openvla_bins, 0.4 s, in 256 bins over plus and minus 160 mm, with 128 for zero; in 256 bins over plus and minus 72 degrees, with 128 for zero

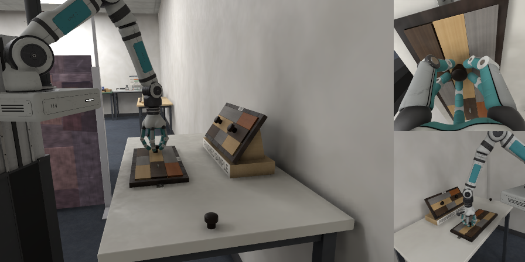R -188 70 1193, 2 98 20, 57 16 -80, 38, tips 0 -27 146, 25 -8 147, 16 22 147, -16 22 147, -26 -8 147. Base. Camera 364, -2 -98 -21

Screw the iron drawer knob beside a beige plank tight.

128 128 128 126 49 111 62 128 128 128 128 128 128 128 128 128 128 128 128 128 128 128 128 128 128
